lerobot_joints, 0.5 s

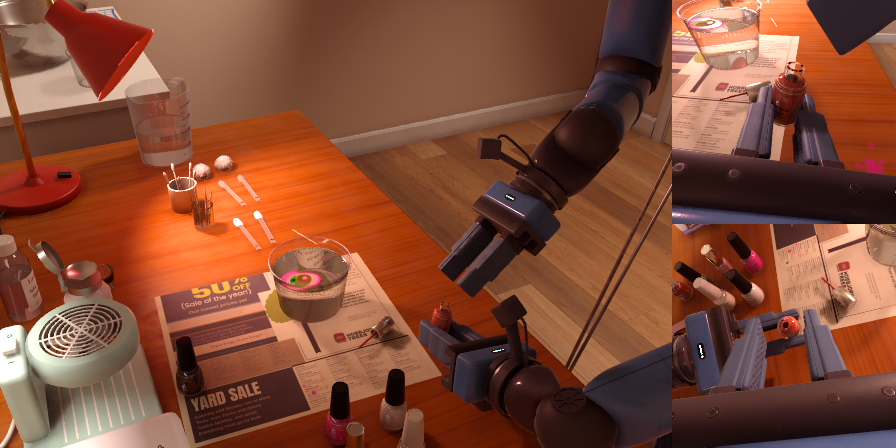R joints -35 -24 124 -28 -57 -129, 420 -83 875, 77 6 -64, -9 -98 -19, 36. L joints -12 6 65 81 -72 64, 451 -74 801, 6 -97 -24, -98 -1 -19, 22. Torso joints 682. Camera 827 424 1362, -36 -76 -55, -91 42 0
{"right_j1.pos": -35.3, "right_j2.pos": -23.7, "right_j3.pos": 123.7, "right_j4.pos": -27.9, "right_j5.pos": -57.3, "right_j6.pos": -128.5, "right_grip.pos": 38, "left_j1.pos": -11.7, "left_j2.pos": 6.2, "left_j3.pos": 65.5, "left_j4.pos": 81.0, "left_j5.pos": -71.8, "left_j6.pos": 63.9, "left_grip.pos": 23, "t1.pos": 681.8}

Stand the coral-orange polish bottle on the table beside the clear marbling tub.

{"right_j1.pos": -32.7, "right_j2.pos": -19.5, "right_j3.pos": 112.9, "right_j4.pos": -29.1, "right_j5.pos": -49.3, "right_j6.pos": -136.4, "right_grip.pos": 18, "left_j1.pos": -11.7, "left_j2.pos": 6.1, "left_j3.pos": 65.6, "left_j4.pos": 81.0, "left_j5.pos": -71.8, "left_j6.pos": 63.9, "left_grip.pos": 11, "t1.pos": 681.9}
